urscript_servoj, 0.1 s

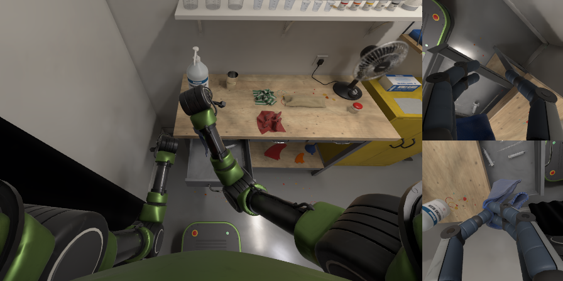R joints -36 26 112 -36 -93 -151, 574 25 1243, 24 -5 -97, -95 17 -24, 0, tips 0 -10 144, 12 3 147, -12 5 147. L joints -6 -2 105 -29 -63 -141, 533 234 981, 12 7 -99, 86 49 14, 40, tips 0 29 146, 12 -28 147, -12 -29 146. Torso joints 792. Base. Head 0 58. Camera 103 1 1783, 53 0 -85, 0 -100 0
servoj([-0.6262, 0.4573, 1.9509, -0.6270, -1.6314, -2.6363]) # right
rq_move(255) # right
set_thumb([0.000, -0.010, 0.144]) # right
set_index([0.012, 0.003, 0.147]) # right
set_middle([-0.012, 0.005, 0.147]) # right
servoj([-0.1033, -0.0395, 1.8250, -0.5036, -1.1059, -2.4531]) # left
rq_move(173) # left
set_thumb([0.000, 0.029, 0.146]) # left
set_index([0.012, -0.028, 0.147]) # left
set_middle([-0.012, -0.029, 0.146]) # left
set_torso([0.792])
set_base([0.000, 0.000, 0.0000])
set_head([0.0008, 1.0127])

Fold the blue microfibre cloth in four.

servoj([-0.6258, 0.4548, 1.9490, -0.6272, -1.6275, -2.6338]) # right
set_thumb([0.000, 0.020, 0.125]) # right
set_index([0.012, -0.024, 0.131]) # right
set_middle([-0.012, -0.021, 0.131]) # right
servoj([-0.1032, -0.0445, 1.7726, -0.5186, -1.0541, -2.4200]) # left
rq_move(174) # left
set_torso([0.812])
